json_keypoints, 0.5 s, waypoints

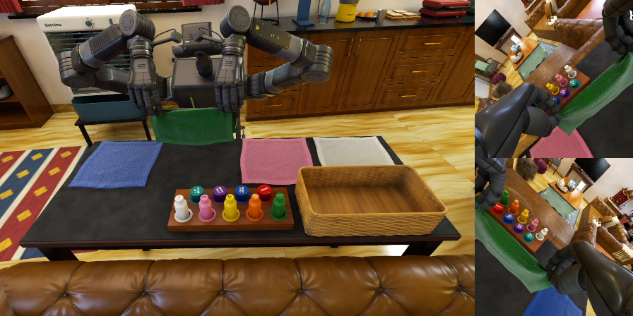R 526 -107 228, 0 0 -100, 99 17 0, 0, tips 18 45 122, 26 59 126, 4 59 126, -12 52 122, -28 54 109. L 527 94 231, 0 1 -100, -98 17 0, 1, tips 17 -44 122, 22 -61 126, 4 -59 125, -13 -53 122, -28 -54 109. Base. Camera 1174 131 572, -77 -1 -64, 0 100 -2
{"right": {"points": [526.3, -107.9, 348.3, 516.6, -109.0, 228.3, 536.4, -105.6, 228.4], "thumb": [18.2, 45.5, 121.5], "index": [25.6, 59.0, 125.7], "middle": [4.3, 58.8, 125.5], "ring": [-12.1, 52.2, 121.9], "little": [-28.1, 53.9, 109.3]}, "left": {"points": [527.3, 92.8, 351.0, 516.5, 95.4, 231.0, 537.2, 91.7, 230.9], "thumb": [17.0, -43.8, 122.2], "index": [21.6, -60.8, 126.1], "middle": [3.7, -58.9, 125.1], "ring": [-12.7, -52.9, 121.6], "little": [-27.8, -54.3, 108.9]}, "base": [0.0, 0.0, 0.000]}

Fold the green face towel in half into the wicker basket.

{"right": {"points": [526.4, -104.9, 348.3, 516.7, -106.5, 228.3, 536.4, -103.1, 228.4], "thumb": [19.3, 70.0, 108.1], "index": [20.1, 40.0, 117.6], "middle": [4.8, 48.1, 120.5], "little": [-28.0, 53.8, 109.3]}, "left": {"points": [527.5, 95.8, 350.5, 517.2, 97.9, 230.6, 536.9, 94.4, 230.5], "thumb": [19.1, -69.8, 107.8], "index": [19.8, -38.8, 117.0], "middle": [4.0, -50.5, 121.2], "ring": [-12.7, -52.8, 121.6], "little": [-27.8, -54.2, 108.9]}, "base": [7.3, 91.6, 0.002]}
